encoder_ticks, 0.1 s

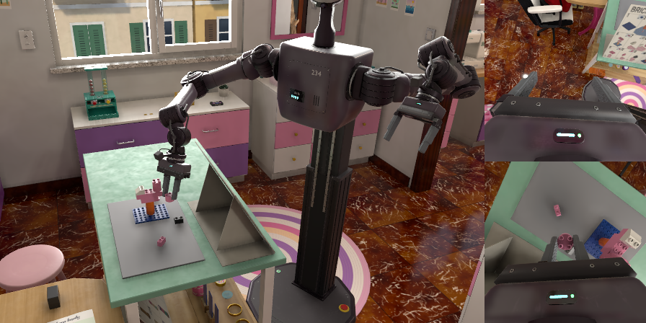R joints 47 55 -57 96 -67 -29 -76, 543 -254 153, 33 6 -94, 17 -99 0, 30. L joints 92 144 -44 146 -78 40 -93, 258 416 467, 56 -11 -82, -34 -94 -10, 110. Torso joints 865. Base. Camera 1404 782 961, -69 -57 -45, -64 76 2
2580,2679,1403,3138,1289,1720,1182,30,3095,3690,1543,3711,1163,2499,986,110,865,0,0,2048

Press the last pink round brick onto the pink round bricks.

2575,2728,1431,3174,1247,1717,1292,19,3095,3689,1543,3716,1163,2498,986,110,865,0,0,2048
